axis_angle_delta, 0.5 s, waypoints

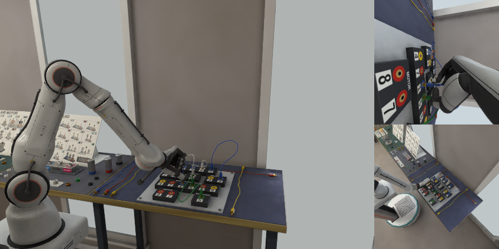R 567 -359 925, 45 -59 -66, 86 50 14, 8, tips 24 45 154, 25 88 157, 9 62 105, -14 57 94, -30 56 84. Base. Camera -541 -717 1477, 92 28 -26, 29 -96 -2

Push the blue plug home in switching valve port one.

position: 0.0 0.1 0.0; gripper: 0.0; thumb: 0.0 0.6 0.1; index: 0.1 -1.0 0.0; middle: 0.0 0.0 0.0; little: 0.0 0.0 0.0
base: 0.0 0.0 0.0
